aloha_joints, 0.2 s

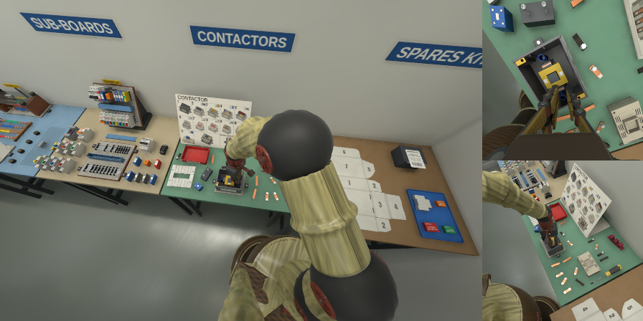R joints -52 17 35 100 -1 29 -30, 339 391 82, 0 -2 -100, 99 -11 0, 18. Torso joints 257. Camera 34 226 929, 43 20 -88, 43 -90 0
[-0.907, 0.292, 0.616, 1.743, -0.024, 0.505, -0.531, 0.13, 0.257]

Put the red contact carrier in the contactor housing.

[-0.886, 0.275, 0.593, 1.738, -0.023, 0.552, -0.571, 0.30, 0.257]
